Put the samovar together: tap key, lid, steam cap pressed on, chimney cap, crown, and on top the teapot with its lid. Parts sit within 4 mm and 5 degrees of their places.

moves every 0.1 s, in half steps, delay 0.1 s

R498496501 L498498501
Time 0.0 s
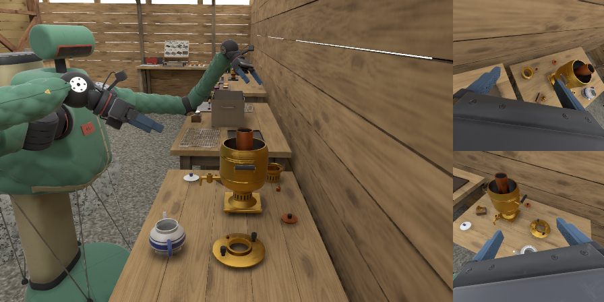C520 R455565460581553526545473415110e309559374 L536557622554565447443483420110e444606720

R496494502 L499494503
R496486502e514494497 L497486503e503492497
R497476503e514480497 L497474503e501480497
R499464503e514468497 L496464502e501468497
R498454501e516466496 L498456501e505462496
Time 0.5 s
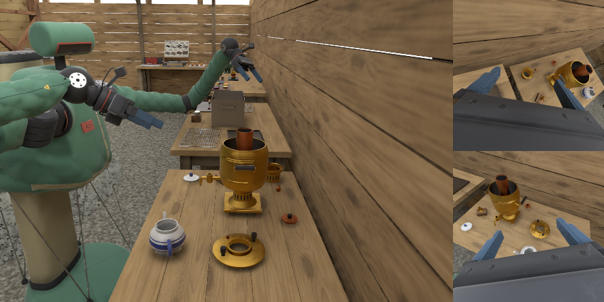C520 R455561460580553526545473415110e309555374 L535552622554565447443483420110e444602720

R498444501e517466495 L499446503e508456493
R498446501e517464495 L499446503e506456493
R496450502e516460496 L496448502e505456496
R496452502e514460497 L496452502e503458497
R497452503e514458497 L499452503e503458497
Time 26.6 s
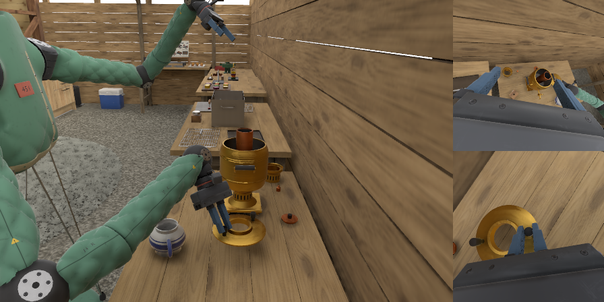C520 R504628442541581458428500430017e419607358 L504507589564565459460483410110e393556665

R516384509500478498500
R515386516502476498500
R514386524502474500500
R515390536502474500500
R517396550500474498500e562436519
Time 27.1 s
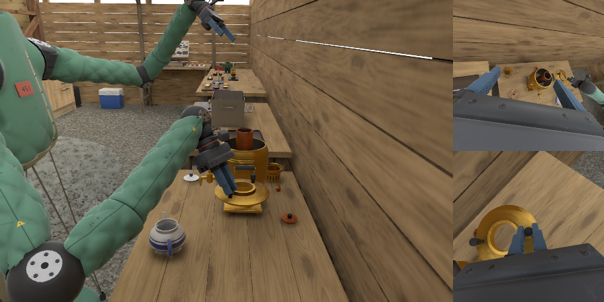C520 R508602445548581467443500418017e427598358 L504507589564565459460483410110e393556665

R518402564500474498500e573414521
R517408572502474498500e571410524
R517420582502474500500e568406528
R517428593502472500500e568394530
R517440596502474500500e566390537
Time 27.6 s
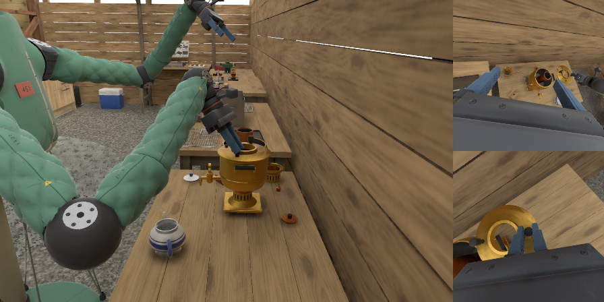C520 R513578462555581478464499407017e444577363 L504507589564565459460483410110e393556665

R516450601502474500500e556428553
R517460607502476500500e550466574
R518474611502476500500
R516490603502478500500
R515504593502478500500
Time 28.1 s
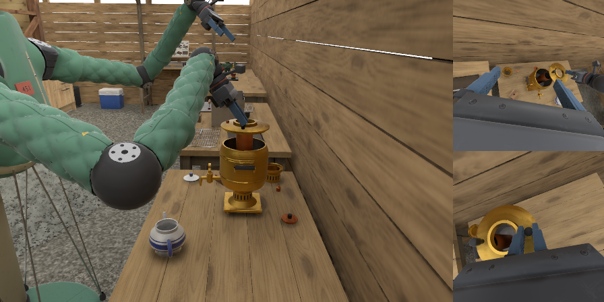C520 R518567492558581492488499401017e460559381 L504507589564565459460483410110e393556665

R509514561504484497500
R503518530
R499516508502498500500
R498510502
R498502500502498500500
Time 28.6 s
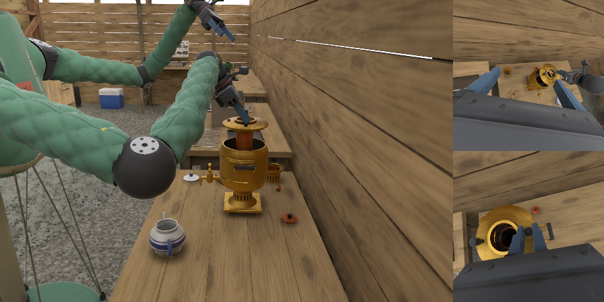C520 R520571504559581498497500400017e462561387 L504507589564565459460483410110e393555665

hold
hold
hold
hold
R496506499
R496516499
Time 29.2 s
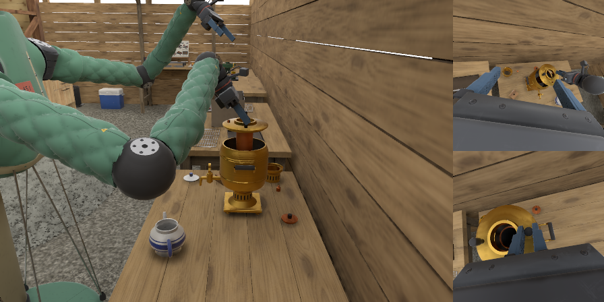C520 R521572504559581499498500400017e461561386 L504507589564565459460483410110e393556665

R496522499
R498522498
R498530498
R498542498
R498546498
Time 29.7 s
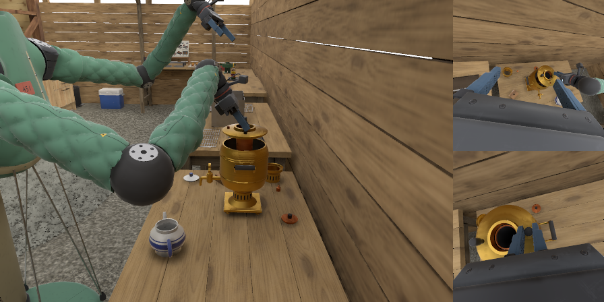C520 R520580505559581499498500400017e460566386 L504507589564565459460483410110e393556665

R498540498
R498530498
R497520496
R497508496
hold
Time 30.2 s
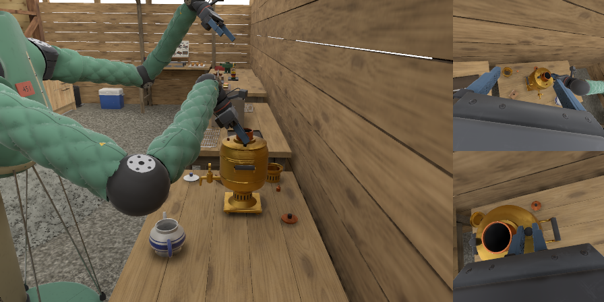C520 R520589504559581499498500400017e458569385 L504507589564565459460483410110e393556665

hold
hold
R498500498500500500510
R498500498500500500509
R501500496
R500496498 L497496496
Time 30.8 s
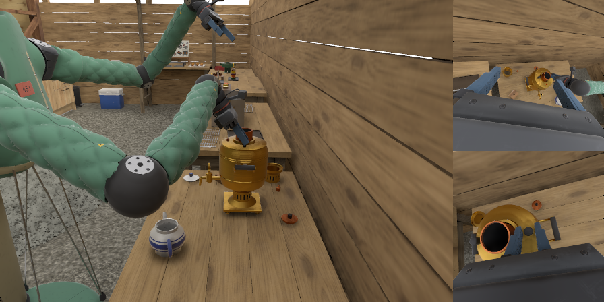C520 R520589505559581499498500400026e458569385 L504507589564565459460483410110e393556665

R500496498500500500500
R498496498500500500491
hold
R498494498500500500508 L499498496500500500460
R497476496 L505514493502502502460
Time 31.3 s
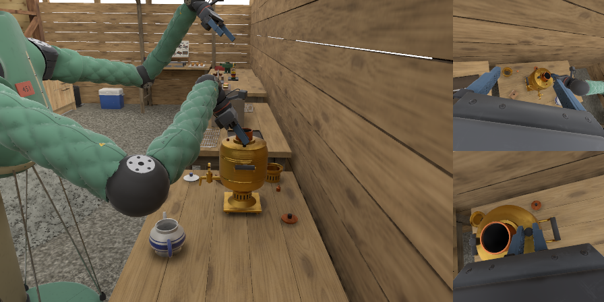C520 R520589505559581499498500400018e458569385 L504507589564565459460483410110e393556665

R497456492 L516536487505506503460
R492450465502496498500 L529560481505508503500
R483460430502492498500 L539580477505508503500
R478478400499490496500 L544592472507508503500
R475496393499488496540 L545594469507510505460
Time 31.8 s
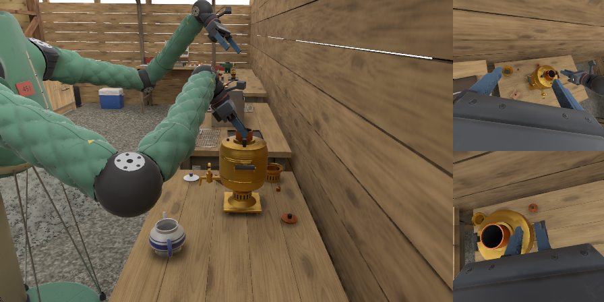C520 R518580495560580502502501400026e456565378 L511522585560568458456484412093e395560663

R474508391502488498540 L546596473507510505464
R475514395502488498540 L546594475507508503500
R473516393499488496540 L545598478507508503500
R473516393499488496524 L544596476507510505500
R475516393500490498500 L544596474507510505500
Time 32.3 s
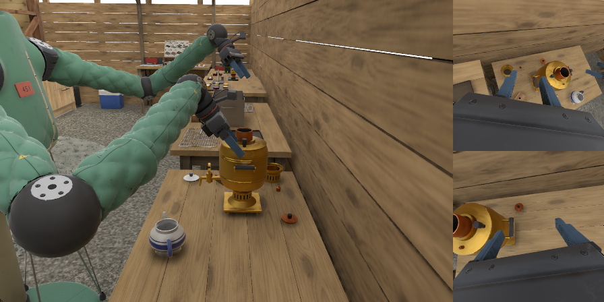C520 R511583465562578509514500401110e435562344 L524550578553574457448488415046e400571656

R475518393502490498500 L546596473507510503500
R476516399502490498500 L546596473507510503500
R477514407500490498500 L544596476507510503500
R482510434500492498500 L542594476507508503500
R488506453 L545600478509508503500
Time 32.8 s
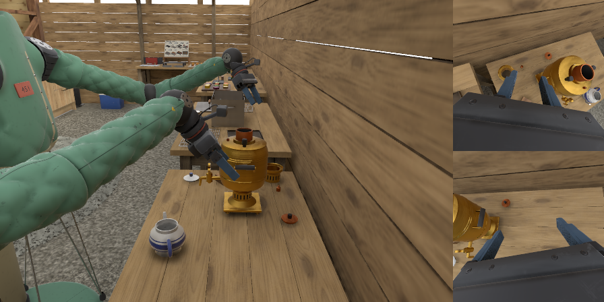C520 R505588441563577515522500403110e412556322 L537576571546578457441491420046e406579647

R494500479500498500500 L547594479509508503500e537532447
R497498494 L547596479507510503500
L547596479507510503500
L545596482507510503500
L543594478509508503500
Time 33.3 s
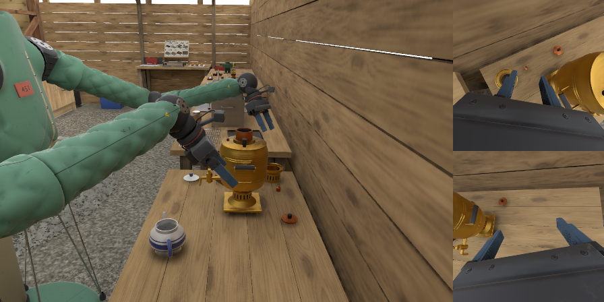C520 R505589438562577515523500403110e409554320 L550602565540582459434494425046e413586635

L540596476509508503500
L534596474506508501500
L529598468506508501500
L522598464506508501500
L515598459506508501500
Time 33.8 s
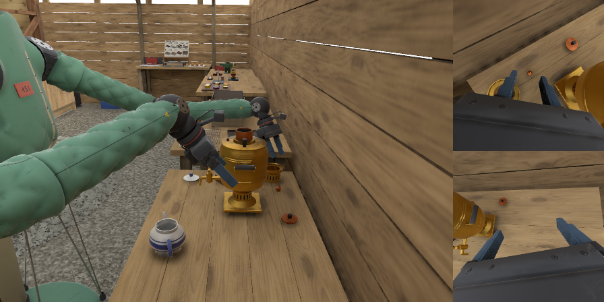C520 R505588438562577515523500403110e409554320 L558625558535585461429497430046e419590625

L507594462506508501500
L502586467506506501500e518530442
L498564480504504501500
L496542489502502500500
L498518500
